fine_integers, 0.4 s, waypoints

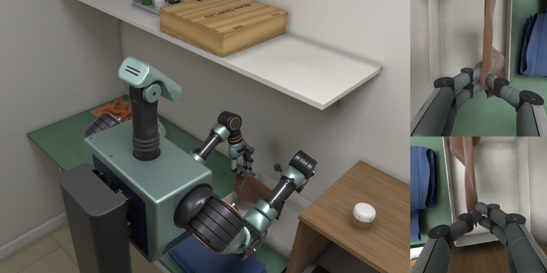R 583 -94 220, 16 31 -94, 99 0 16, 0, tips 0 -5 146, 12 4 148, -12 6 147. L 584 91 220, 16 -31 -94, -99 0 -17, 0, tips 0 18 144, 12 3 145, -12 3 145. Base. Camera -388 -652 1243, 57 58 -58, 73 -68 4
58282,-9419,21998,-20892,-21422,-5124,0,0,-528,14586,1152,354,14755,-1151,611,14724,58374,9106,21960,20870,-21429,5227,0,0,1774,14376,1152,254,14450,-1152,314,14480,0,0,0

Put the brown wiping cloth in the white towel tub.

56936,-10206,14771,-20690,-21294,795,0,0,382,14170,1152,-412,14425,-1152,-136,14414,56358,8407,14643,21308,-20342,-217,0,0,665,13897,1151,988,14082,-1152,1101,13992,18,-10,-3
